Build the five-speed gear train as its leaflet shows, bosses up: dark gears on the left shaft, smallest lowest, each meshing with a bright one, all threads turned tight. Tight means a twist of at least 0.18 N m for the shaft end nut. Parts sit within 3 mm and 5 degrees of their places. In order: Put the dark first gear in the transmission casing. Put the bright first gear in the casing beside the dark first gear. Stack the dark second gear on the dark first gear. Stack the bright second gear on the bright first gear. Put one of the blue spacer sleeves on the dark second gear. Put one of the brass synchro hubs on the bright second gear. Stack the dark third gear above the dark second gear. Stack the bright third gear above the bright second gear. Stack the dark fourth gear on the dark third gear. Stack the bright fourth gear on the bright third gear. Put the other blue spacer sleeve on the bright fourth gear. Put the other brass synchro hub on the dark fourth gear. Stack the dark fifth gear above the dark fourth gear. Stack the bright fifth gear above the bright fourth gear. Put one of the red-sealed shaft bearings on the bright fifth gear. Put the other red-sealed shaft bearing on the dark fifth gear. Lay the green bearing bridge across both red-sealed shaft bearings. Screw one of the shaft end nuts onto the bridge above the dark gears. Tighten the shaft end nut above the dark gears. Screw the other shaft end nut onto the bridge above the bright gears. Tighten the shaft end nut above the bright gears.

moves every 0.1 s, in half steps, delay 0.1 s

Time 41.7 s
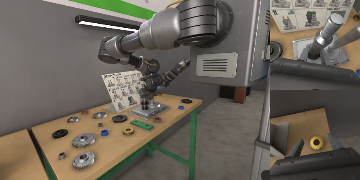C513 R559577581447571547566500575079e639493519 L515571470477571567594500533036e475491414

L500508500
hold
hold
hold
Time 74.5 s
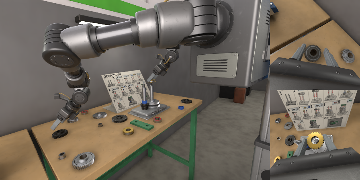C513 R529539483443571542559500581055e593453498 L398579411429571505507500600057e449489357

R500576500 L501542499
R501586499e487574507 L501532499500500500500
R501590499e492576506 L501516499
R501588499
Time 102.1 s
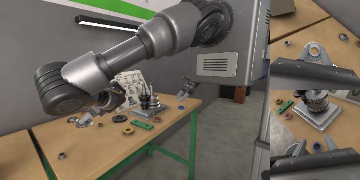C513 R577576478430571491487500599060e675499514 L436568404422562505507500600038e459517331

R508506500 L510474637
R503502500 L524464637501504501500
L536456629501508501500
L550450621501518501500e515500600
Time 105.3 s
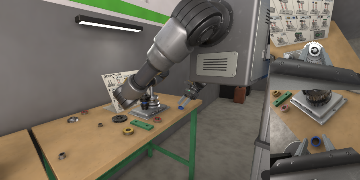C513 R579586477430571490485500599049e676504513 L529543484474562575594500533038e492541399

L500570497
R501506499 L500558497
R500500500 L500540497
L501524499
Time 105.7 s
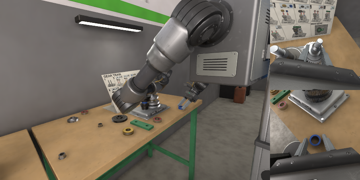C513 R580589477430571490485500599049e676507512 L529557484474562574594500533038e490544394

hold
hold
hold
hold
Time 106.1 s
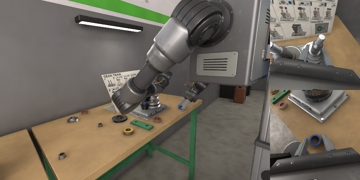C513 R580589477430571490485499599049e676507512 L529559484474562574594500533038e490544393

R500500500500500500460 L499500499500500500514
R500500500500500500460
R500500500500500500460
R500500500500500500462
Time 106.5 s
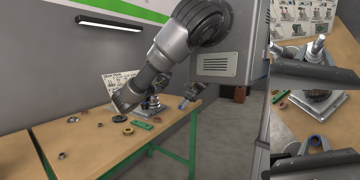C513 R580589477430571490485499599036e676507512 L529559484474562574594500533052e490544392

hold
hold
L507494493
L519486480
L545480468e468430553
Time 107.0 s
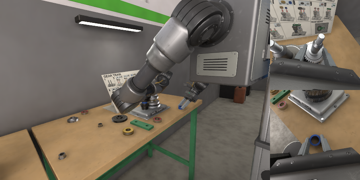C513 R580589477430571490485499599035e676507512 L530558483474562574594500533052e490544393

L577482460e485414582
R500488500 L591500460500506500528e503430578
R500466500 L584526462500516500500e511466544
R500436500 L550552457499526499500e489488497
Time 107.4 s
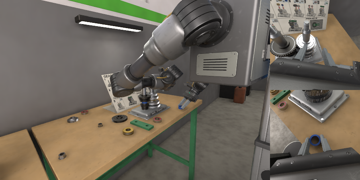C513 R580588477430571490485499599035e676507512 L544557476476561575595500531052e486529406

R497410497 L507570446499536499500
R487398502 L462576436499540499500e414446445
R471404513 L432568429499542499500e399440417
R451414525 L417556425499540499500e397466368
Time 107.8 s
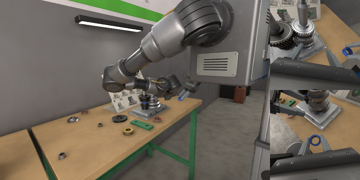C513 R578571478430571490486499599035e678497514 L544569466493561579600501508080e478522403

R424420535500502500500 L405548414499536499500e404478335
R404420533500504500500 L397534411500530500500e418466326
R393416519500506500500 L392522407500520500500
R395414502500506500500e381422514 L394512406499506499500
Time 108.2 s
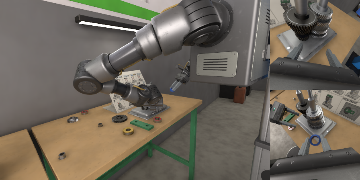C513 R563555484430571491487500599035e666484519 L525578450511561578599501485080e460515375

R401410482500506500500e381414502 L398502401499490499500e477474336
R403412476500506500500e385414492 L401494401500478500500e493480340
R401430485500506500500e392432485 L406488396500470500500e506478353
R401452499 L412482396501466501500e512470370
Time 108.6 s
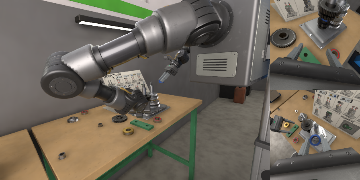C513 R543538481430571494491500600035e644468520 L505578431506562578600500493080e454509343

R420482509 L423484398500466500500e519472385
R446498509 L439492411500470500500e519476408
R476504505 L459504433500478500500
L478512457501486501500
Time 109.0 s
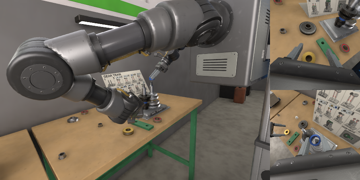C513 R529534482430571494492500600035e629463517 L490576412489562578599500514080e457503320

R501500501501502501500 L490510479
L496506493
R500500500500500500500
hold
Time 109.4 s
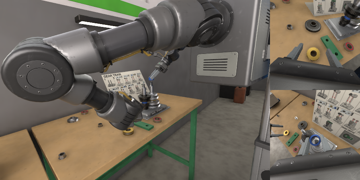C513 R529535482429571495493499600035e628463517 L488577408485561578598500519080e458503315

hold
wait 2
R500516500 L501512501
R500534500 L503526503500500500489
R500550500 L503540506
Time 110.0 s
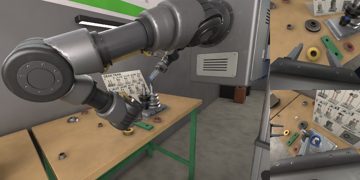C513 R529535482429571495493500600035e628464517 L488578408485561578598500519080e458503316

R500558500 L501546504
R500562500 L501542501
R501562501 L501532499
R501554501e494538503 L501518499
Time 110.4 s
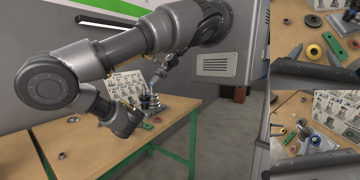C513 R528546482430571495492500600035e627473518 L489586408485561578598500518080e459509320

R500546500e496534499
R500530500e499522501
R501520501
hold
